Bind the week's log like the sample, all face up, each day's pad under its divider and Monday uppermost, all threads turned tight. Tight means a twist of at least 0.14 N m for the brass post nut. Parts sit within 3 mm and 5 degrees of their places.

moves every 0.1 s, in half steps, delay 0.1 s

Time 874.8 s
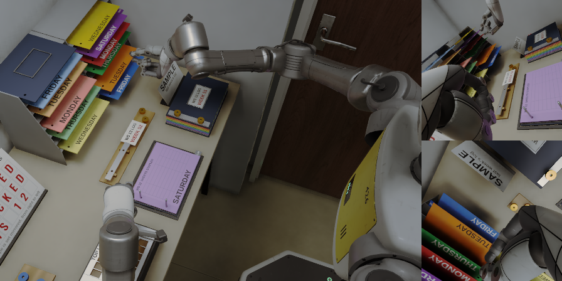C555 R460725482407521530520598494000t517539634i518562636m506547580r489544571e582716478 L467742366495596526520527406000t525434595i524440610m506457569r489459563e493661254

R458498569 Lt499500507
R470500552 Lt499500509
R483500532
R495500511499502502500
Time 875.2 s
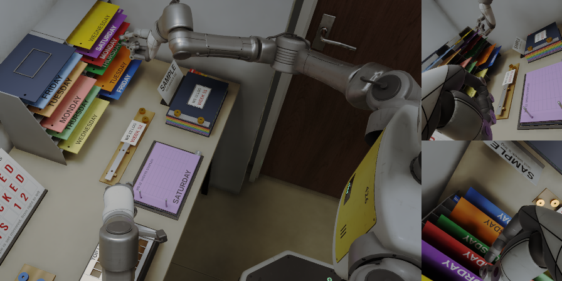C555 R451724498407521530520598494000t517539634i518562636m506547580r489544571e575710478 L467742366495596526520527406000t525434595i524441610m506457569r489459563e493661254

hold
R503500497
Lt499502510
Lt499501507
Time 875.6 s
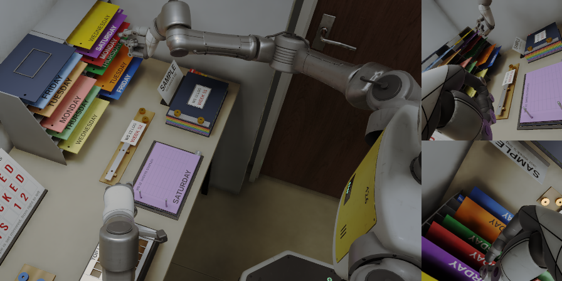C555 R450725499407520530519598493000t517539634i518562636m506547580r489544571e575711478 L467742366495596526520527406000t525433595i524440610m506457569r489459563e493661254

Lt498504510
R502498496 Lt499501509
Lt499500507
Lt499500509
Lt499500507
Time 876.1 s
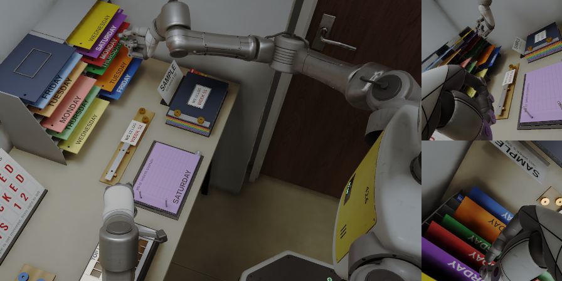C555 R450725498407520530519598493000t517539634i518562636m506547580r489544571e575711478 L467742366495596526520527406000t525434595i524441610m506457569r489459563e493661254

Lt499502508
R497498501 Lt499500509
R487500505503500499500 Lt499502510
R476500510 Lt499502508
R474498511 Lt499501509
R477498508500502500500 Lt499502510
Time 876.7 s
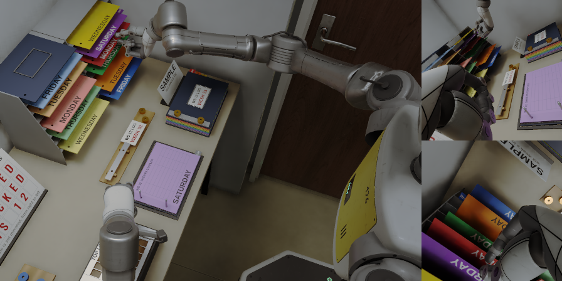C555 R446725500407520530520598494000t517539634i518562636m506547580r489544571e570709476 L467742366495596526520527406000t525434594i524441609m506457569r489459563e493661254

R482498506 Lt499501508
R483496504 Lt499500509
R485496505 Lt499502510
R488496504 Lt499501508
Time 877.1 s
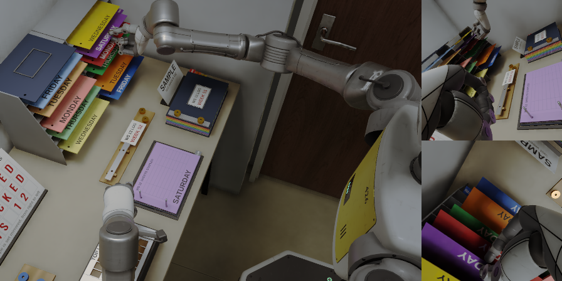C555 R442725502407521531520598494000t517539634i518562636m506547580r489544571e567708474 L467742366495596526520527406000t525434594i524441609m506457569r489459563e493661254

Lt498504510
Lt499501509
Lt499501508
Lt498504510
Lt499501510
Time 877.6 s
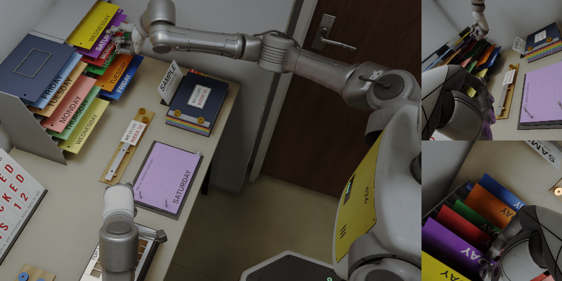C555 R441725502407521531520598494000t517539634i518562636m506547580r489544571e565707474 L467742366495596526520527406000t525434595i524441609m506457569r489459563e493661254

Ri500498500 Lt499500508
Rt500503500i500495500 Lt499500509
Rt500504501i500494500 Lt499501507
Rt501504500i501495499 Lt499502508
Rt501505500 Lt499501509
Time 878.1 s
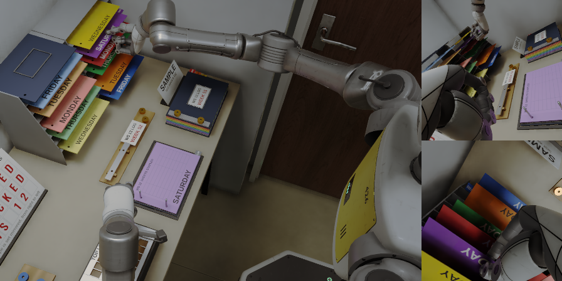C555 R441725502407521531520598494000t517541635i518558636m506547580r489544571e565707474 L467742366495596526520527406000t525434595i524441610m506457569r489459563e493661254

Rt501512496i502487496 Lt499501508
Rt504530486i505473487m500500497r500500497 Lt498503511
Rt506544474i508460474
Rt506545473i509460473m500500496r500500497
Rt507544474i510458472m500500497r500500497 Lt499500509
